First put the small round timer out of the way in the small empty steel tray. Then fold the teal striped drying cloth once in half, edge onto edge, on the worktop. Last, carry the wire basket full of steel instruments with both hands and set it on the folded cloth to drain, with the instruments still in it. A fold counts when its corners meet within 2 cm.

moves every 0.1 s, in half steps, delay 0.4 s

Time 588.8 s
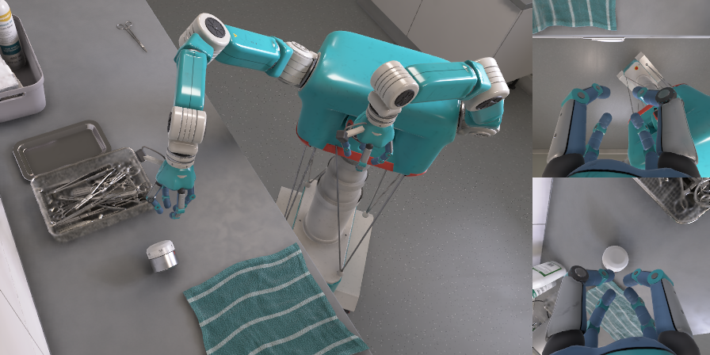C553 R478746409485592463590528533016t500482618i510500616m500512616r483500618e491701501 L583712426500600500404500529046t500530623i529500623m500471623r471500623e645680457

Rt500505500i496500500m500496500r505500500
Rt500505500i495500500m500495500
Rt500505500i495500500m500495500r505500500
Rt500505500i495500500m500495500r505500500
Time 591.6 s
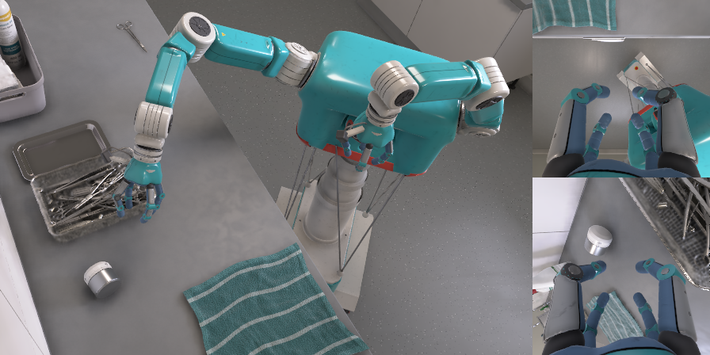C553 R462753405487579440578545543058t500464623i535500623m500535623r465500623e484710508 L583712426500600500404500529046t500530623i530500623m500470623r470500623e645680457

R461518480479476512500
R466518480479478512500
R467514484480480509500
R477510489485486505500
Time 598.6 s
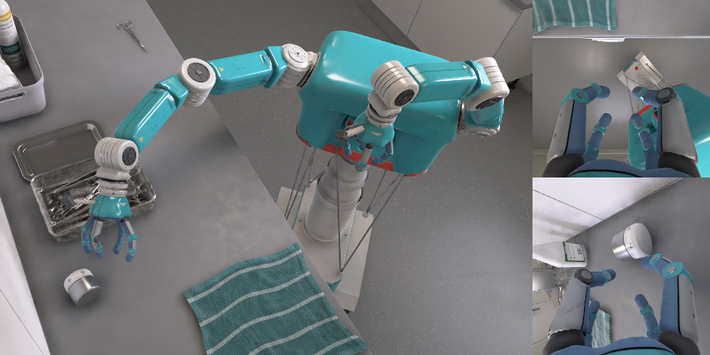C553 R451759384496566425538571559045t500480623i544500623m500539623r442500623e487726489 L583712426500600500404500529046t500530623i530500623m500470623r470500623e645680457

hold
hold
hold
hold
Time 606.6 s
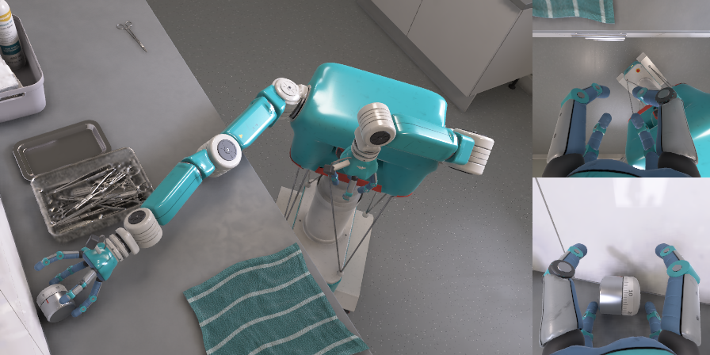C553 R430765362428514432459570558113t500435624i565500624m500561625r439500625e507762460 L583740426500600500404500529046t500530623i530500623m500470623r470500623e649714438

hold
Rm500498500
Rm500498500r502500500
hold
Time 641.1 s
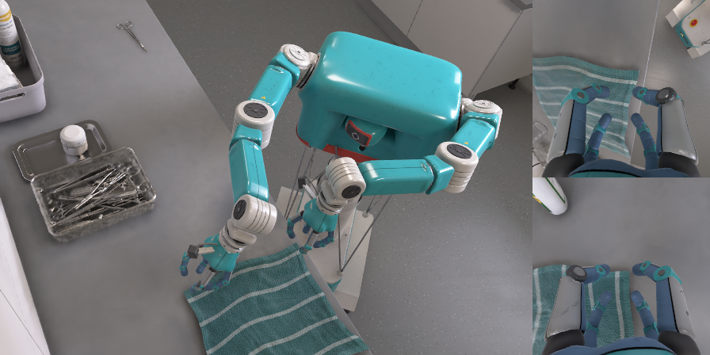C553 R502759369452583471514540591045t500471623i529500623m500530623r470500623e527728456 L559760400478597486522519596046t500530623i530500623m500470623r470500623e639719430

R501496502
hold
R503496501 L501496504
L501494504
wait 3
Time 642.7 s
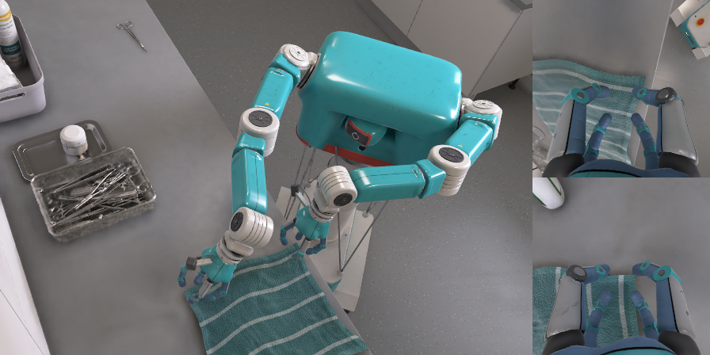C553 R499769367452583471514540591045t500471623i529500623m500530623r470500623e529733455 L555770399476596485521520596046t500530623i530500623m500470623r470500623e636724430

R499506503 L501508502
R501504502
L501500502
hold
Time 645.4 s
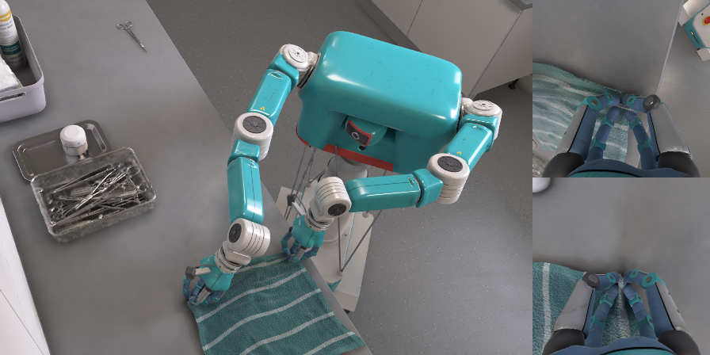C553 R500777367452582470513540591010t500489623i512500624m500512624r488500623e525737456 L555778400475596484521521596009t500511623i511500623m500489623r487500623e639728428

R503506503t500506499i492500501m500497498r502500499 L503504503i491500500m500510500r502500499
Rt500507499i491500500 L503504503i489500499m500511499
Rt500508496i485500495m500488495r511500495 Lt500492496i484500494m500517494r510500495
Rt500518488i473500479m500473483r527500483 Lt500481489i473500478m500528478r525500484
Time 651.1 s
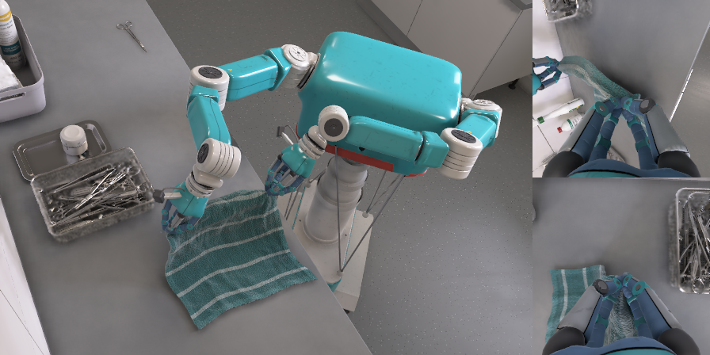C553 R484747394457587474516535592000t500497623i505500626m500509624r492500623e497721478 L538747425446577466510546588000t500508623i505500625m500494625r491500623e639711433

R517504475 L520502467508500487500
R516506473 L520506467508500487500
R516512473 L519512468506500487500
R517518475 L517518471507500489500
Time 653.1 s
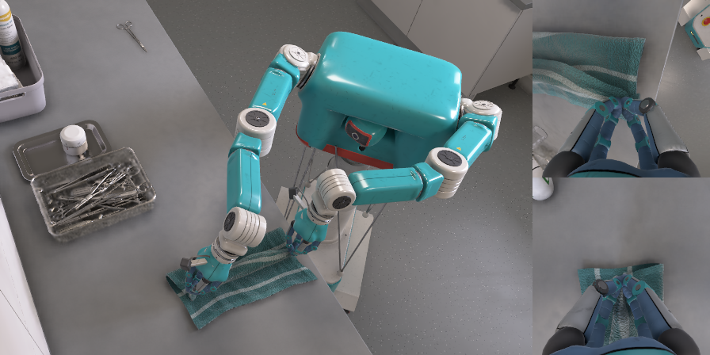C553 R500769369456586473515536592000t500497623i505500626m500509624r492500623e528732455 L555769398475596484521521596000t500508623i505500625m500494625r490500623e636725430

hold
hold
L502496499
R502496499499500503500 L503496497
R503496497 L504496494
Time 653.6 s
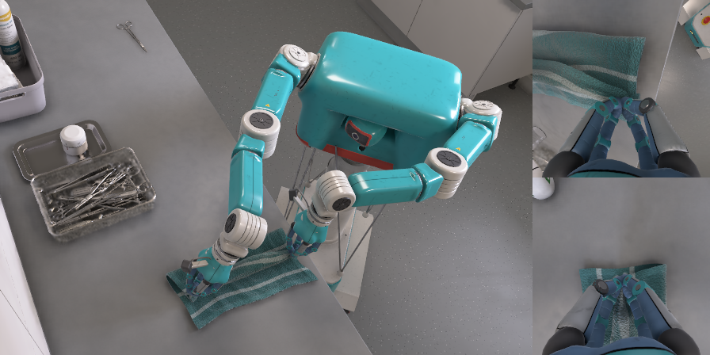C553 R500770368456586473515536592000t500497623i505500626m500509624r492500623e529732455 L555769398475596484521521596000t500508623i505500625m500494625r490500623e636725430

R506494494497500503500 L509494489501500497500
R507494491496500506500 L514492485
R509494490496500506500 L511492483
R510494492498500505500 L513492483
R507494495498500505500 L511492488502500499500
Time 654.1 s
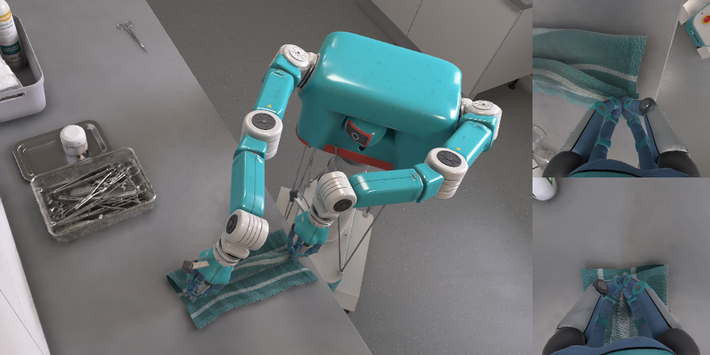C553 R500769367455585472515538591000t500497623i505500626m500509624r492500623e531733454 L556769396476596484521521596000t500508623i505500625m500494625r490500623e636726430

R504496499e526502495 L506494494
Re528502495 L502496499
R503496501e521502495
hold
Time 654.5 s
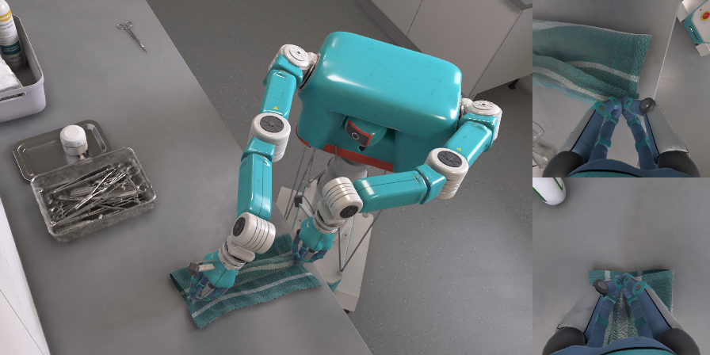C553 R502769365451582470513541590000t500497623i505500626m500509624r492500623e535733453 L559768392476596485521520596000t500508623i505500625m500494625r490500623e637725430

hold
hold
hold
hold
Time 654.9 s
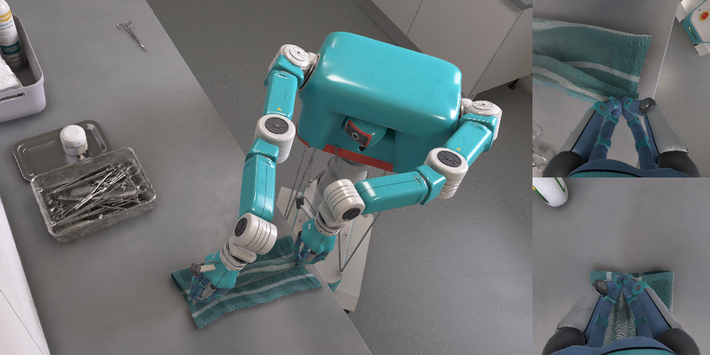C553 R502769365451582470513541590000t500497623i505500626m500509624r492500623e539733452 L559768391476596486521520596000t500508623i505500625m500494625r490500623e636726430

R498492505e486498503 L498494505
R494486508e465494508 L497488510498500501500
R489482517 L494482519497500503500
R486476526499500498500 L491476524498500505500
R482474534501500497500 L488474527498500505500
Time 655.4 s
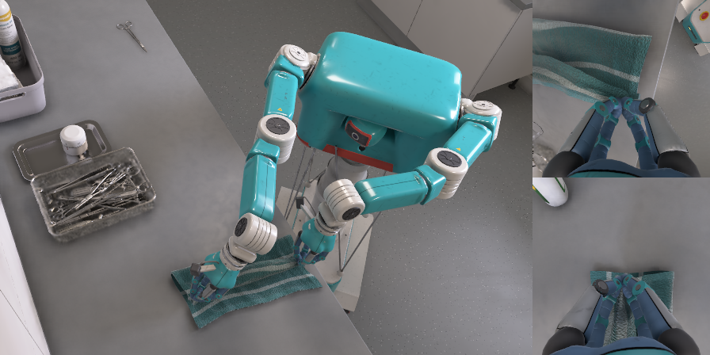C553 R502768365451582470513541590000t500497623i505500626m500509624r492500623e538733453 L559768391476596485521520596000t500508623i505500625m500494625r490500623e636725430

R484472533 L489472529496500506500
R484472533501500497500 L489472529496500506500
R482470534 L487472530498500505500
R482470534e462476526 L486470528498500505500
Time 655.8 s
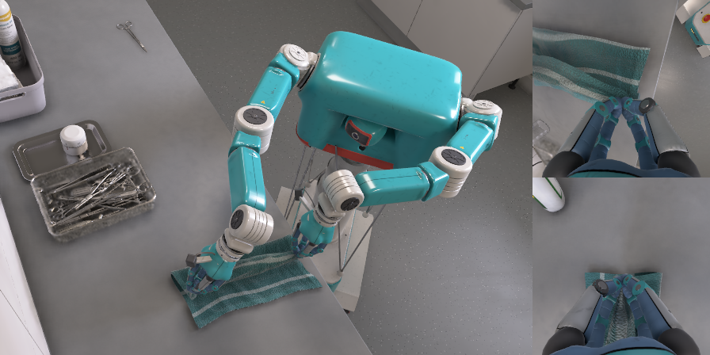C553 R499764370452582470513540591000t500497623i505500626m500509624r492500623e522730458 L556763396473595483520522595000t500508623i505500625m500494625r490500623e638722429

R483470531501500497500e470478523 L490470527496500506500
R485468529503500497500 L491466524496500506500
R485466529 L490464520496500506500
R485466529501500497500 L490464520496500508500
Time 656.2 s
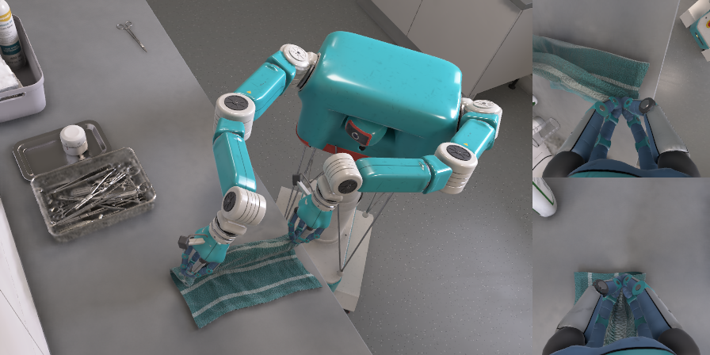C553 R495758377453583471514540591000t500497623i505500626m500509624r492500623e512726464 L553758402469593481519526595000t500508623i505500625m500494625r490500623e639719430

R485468524501500496500 L491466518496500508500
R494478513501500497500 L498478511
R499492503 L503490501
R507508489502500499500 L507506491501500497500
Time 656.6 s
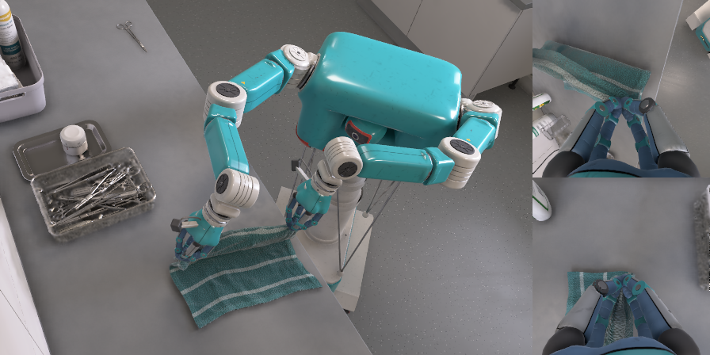C553 R491752383454584472514538591000t500497623i505500626m500509624r492500623e507723469 L551750406465591478518530594000t500508623i505500625m500494625r491500623e640715431

R512522481 L512518481504500494500
R515528476 L514524478504500492500
R515528476 L514526478504500492500
R517528475498500501500 L516526480504500492500
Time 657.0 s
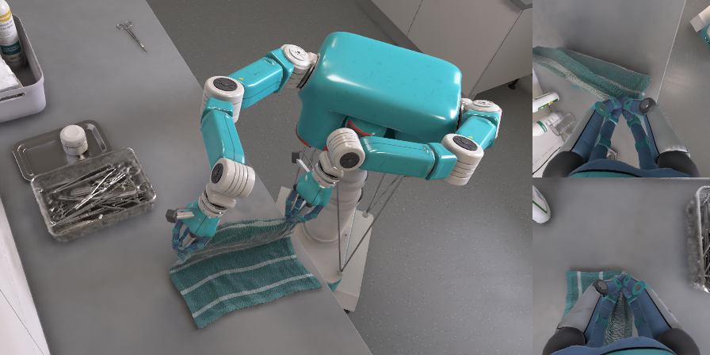C553 R491750384456585473515537592000t500497623i505500626m500509624r492500623e507722468 L551749407464590477517530594000t500508623i505500625m500494625r491500623e640714431

R517528475 L516526478504500492500
R517528475 L514526478504500494500
R515528476499500503500 L514526478504500494500
R515526476 L516526480502500495500
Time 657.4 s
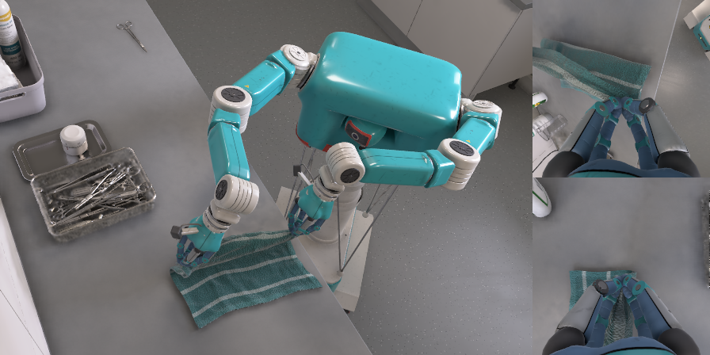C553 R495757378456586473515537592000t500497623i505500626m500509624r492500623e513725464 L554755401469593480519526595000t500508623i505500625m500494625r490500623e640718430

R516526478 L514528480502500495500
R514524478 L513528483502500495500
R513522483 L509528489502500495500
R509514489 L506524494
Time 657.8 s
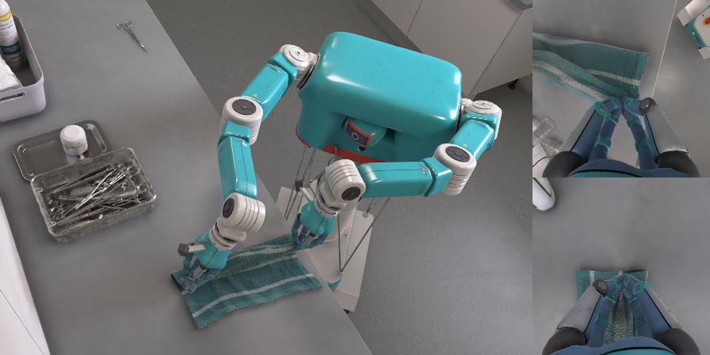C553 R498764372455585473515537592000t500497623i505500626m500509624r492500623e520729459 L557762396473595483520522595000t500508623i505500625m500494625r490500623e639722429

R504508494 L503514497
R504500499 L504504499
hold
hold
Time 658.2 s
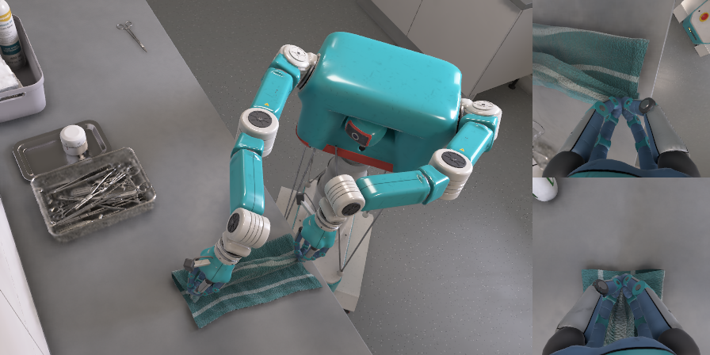C553 R501770368455585473515537592000t500497623i505500626m500509624r492500623e530732455 L559768393476596485521520596000t500508623i505500625m500494625r490500623e638725428

hold
hold
R498492505 L498492505
R494488508498500501500 L495486510
R491482516 L491476518499500503500
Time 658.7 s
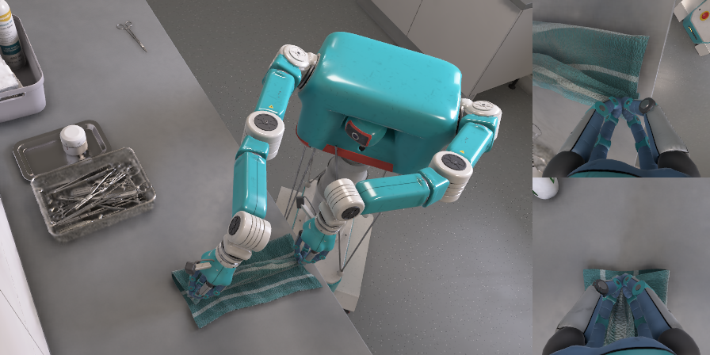C553 R501770367455585473515537592000t500497623i505500626m500509624r492500623e531733454 L559769393476596485521520596000t500508623i505500625m500494625r490500623e639726428

R487474524 L491468522498500505500
R486470526501500502500 L490464525496500506500
R486470526 L488466525496500506500
R486470526498500501500 L488466525496500506500
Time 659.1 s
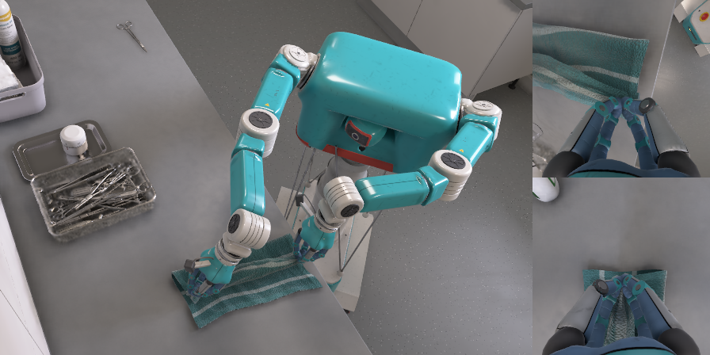C553 R500768369455585472515538591000t500497623i505500626m500509624r492500623e525731456 L558767394475596485521521596000t500508623i505500625m500494625r490500623e638724429

R486468526498500501500 L488464525498500505500
R486468526 L488462525498500505500
R487468524 L489462523496502506500
R487468524 L491460518496500506500
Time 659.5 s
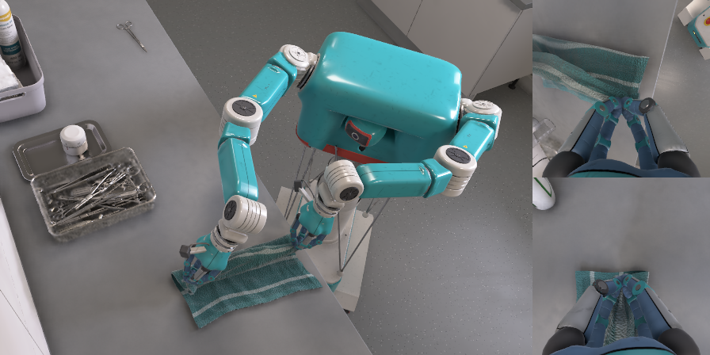C553 R497762374454584472514539591000t500497623i505500626m500509624r492500623e515728461 L555760399471594482520525595000t500508623i505500625m500494625r490500623e640720429

R487466524501500497500 L494458515496500508500
R487466524 L494458515496500508500
R491470518501500497500 L497462510496500506500
L501474502
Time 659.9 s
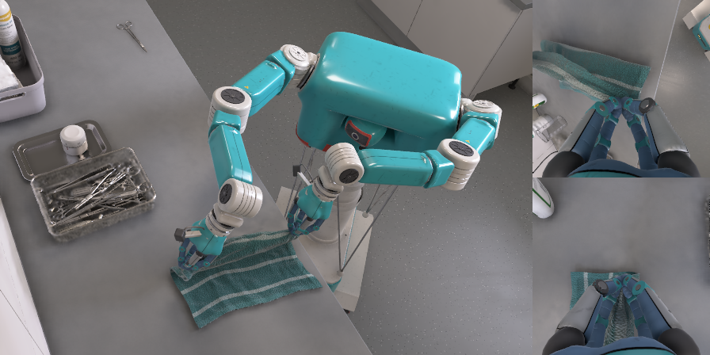C553 R494756379454584472514539591000t500497623i505500626m500509624r492500623e510725466 L552752404467592479519528594000t500508623i505500625m500494625r490500623e639716431

R501498497 L508490493500500500500
R510512486 L512504481502500495500
R516522478 L517516475506500492500
R515526476499500503500 L517524477506500492500
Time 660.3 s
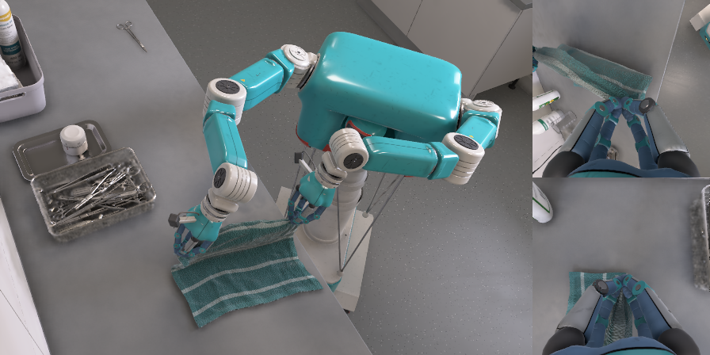C553 R492750383455585472515538591000t500497623i505500626m500509624r492500623e507722468 L551745406463590477518531593000t500508623i505500625m500494625r491500623e640713432

R515526476 L516526478504500492500
R515526476499500503500 L514528480504500492500
R514526478 L512532481504500492500
R512526479 L513534483504500492500
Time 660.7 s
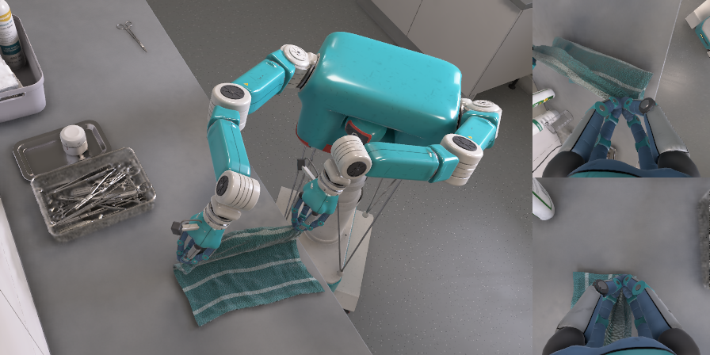C553 R494755378455585472514538591000t500497623i505500626m500509624r492500623e512724465 L555748400468592480519527594000t500508623i505500625m500494625r490500623e640715431

R512526479 L512534485504500494500
R511524483 L510536486502500495500
R512524485 L509536489
R510522486 L507534491501500497500
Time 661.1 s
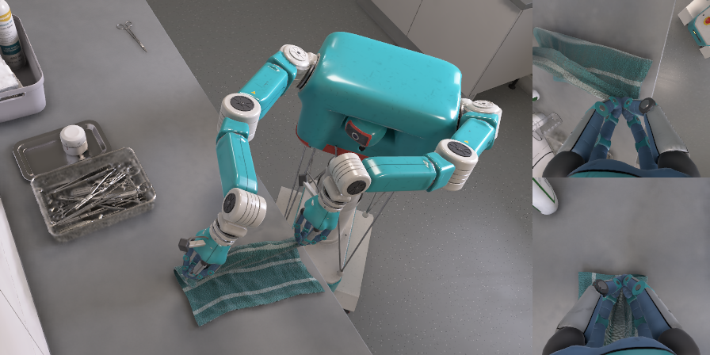C553 R498761373454584472514538591000t500497623i505500626m500509624r492500623e518728460 L557756396473595483520523595000t500508623i505500625m500494625r490500623e638719430

R508520487500500500500 L507532491501500497500
R506514492 L506524494501500497500
R504508494 L505514496
hold
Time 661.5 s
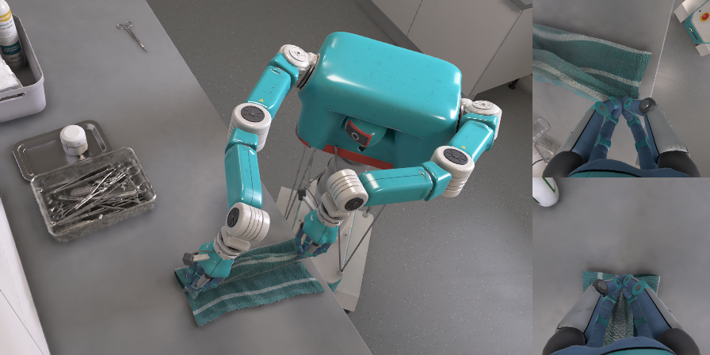C553 R500767369454584472514538591000t500497623i505500626m500509624r492500623e525731456 L559764393475596485521521596000t500508623i505500625m500494625r490500623e639723429

R503496501500500500500
hold
hold
R502498499 L502500499
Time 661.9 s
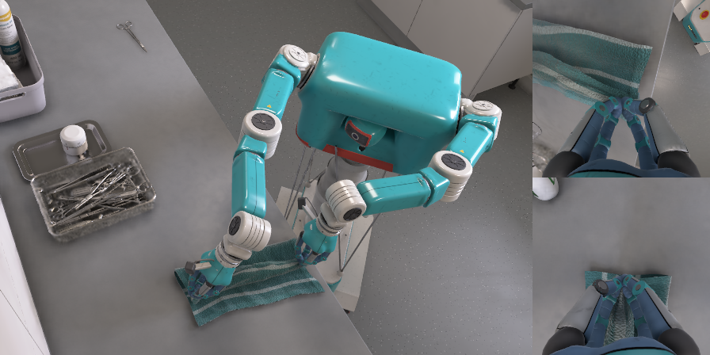C553 R501770367454584472514538591000t500497623i505500626m500509624r492500623e530733454 L560769391476596485521520596000t500508623i505500625m500494625r490500623e639726428

R503500497499500503500 L505502496
R504502494498500505500 L508504493
R504504494496500506500 L509504489
R504504494 L507504491
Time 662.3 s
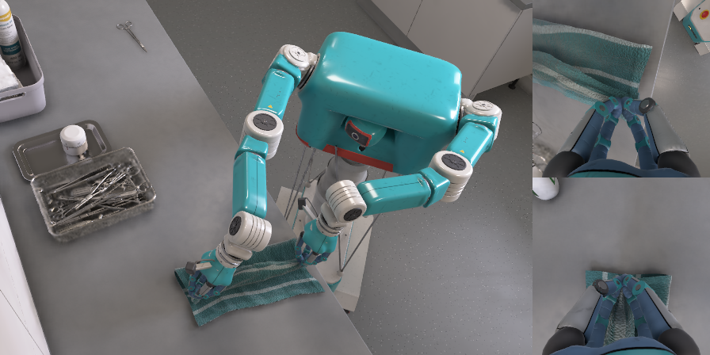C553 R501770367454584472514538591000t500497623i505500626m500509624r492500623e532733454 L560769391476596485521520596000t500508623i505500625m500494625r490500623e639726428

R501500497497500503500 L504502494
R504498499499500503500
R499498503
hold
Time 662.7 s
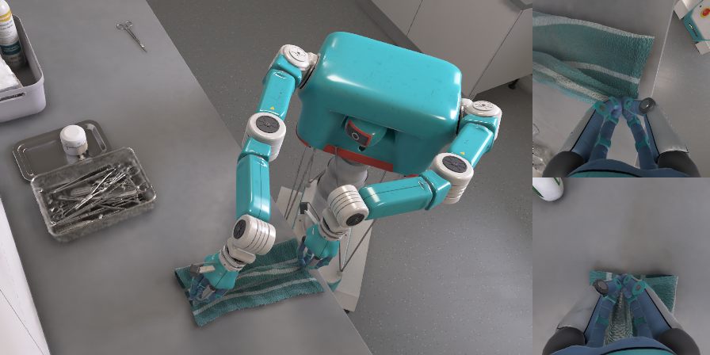C553 R502771365452582471513540591000t500497623i505500626m500509624r492500623e533734453 L561770389476596485521520596000t500508623i505500625m500494625r490500623e640727427

hold
hold
Rt500527477i460500461r538500465 Li462500463m500538463r537500467
Rt500518485i470500474m500470475r529500476 Lt500481486i472500475m500529475r528500478
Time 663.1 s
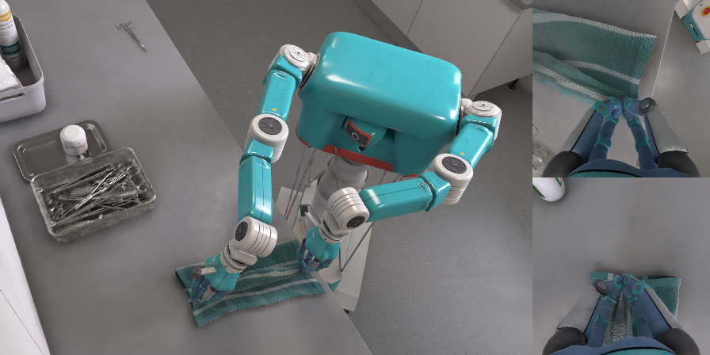C553 R502772365451582470513541590000t500497623i505500626m500509624r492500623e534734453 L562771388476596485521520596000t500508623i505500625m500494625r490500623e640727427

Rt500499496i495500493m500491492r507500493 Lt500498495i494500491m500506491r508500493
Rt500483501i515500499m500509498r489500499 Lt500511500i513500498m500488498r491500500
Rt500483501i516500498m500511499r486500500 Lt500513500i516500499m500485498r489500500
Rt500485502i513500499m500512500r486500501 Lt500513501i518500501m500483500r488500501
Rt500494500i507500500m500507501r492500501 Lt500506501i509500501m500491501r493500501
Rm500502501r498500501 Lt500501501i502500501m500497501r498500501
Rr501500500 L501496502t500499500r501500500
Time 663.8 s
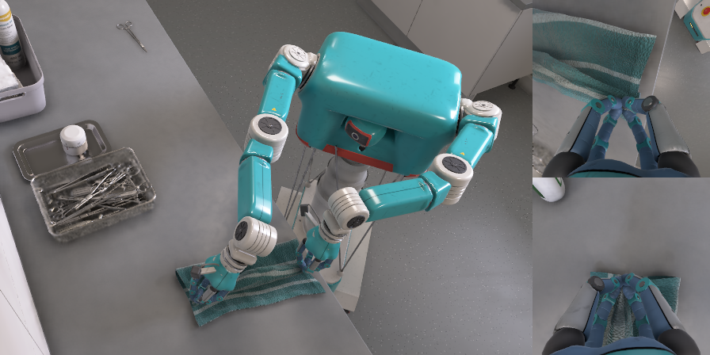C553 R502771365451582470513541590011t500488622i511500624m500513622r488500622e534734453 L562771388476596485521520596010t500514622i510500621m500490622r487500622e640727427

R503492501m500499500 L501492502t500494497i492500497m500508497r509500496
R503486501t500501500 L503486501t500489495i486500494m500514494r516500493
R501478502 L503478501t500491497i488500495m500511495r512500495
R499474504 L499474504t500504503i506500503m500495503r494500503
